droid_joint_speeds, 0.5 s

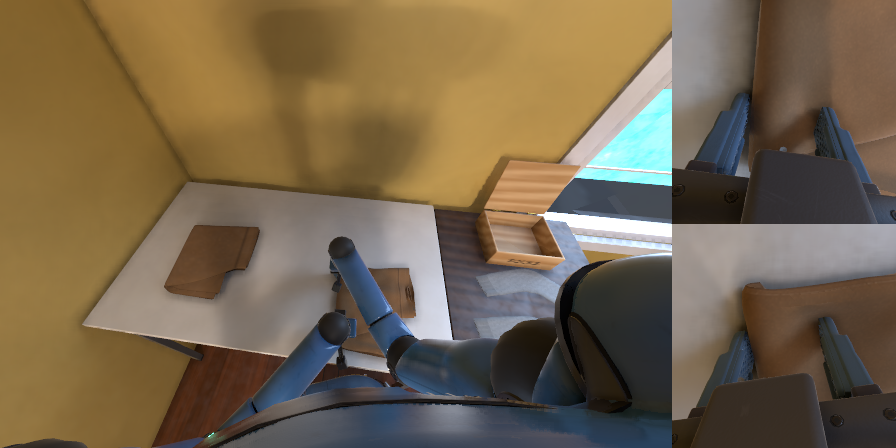R joints -15 8 89 -9 -93 32, 495 -140 19, 10 -13 -99, -31 -95 9, 58. L joints -55 -6 103 -6 -80 37, 323 -85 21, 26 -18 -95, -31 -95 10, 58. Torso joints 708. Base. Head -12 52. Camera 103 -15 847, 60 -13 -79, -21 -98 0

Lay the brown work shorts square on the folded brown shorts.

[0.01, 0.00, -0.01, -0.03, -0.03, -0.02, 0.52, -0.01, 0.00, -0.01, 0.03, 0.04, 0.01, 0.51, 0.000, 0.000, 0.000, 0.000, 0.00, 0.00]
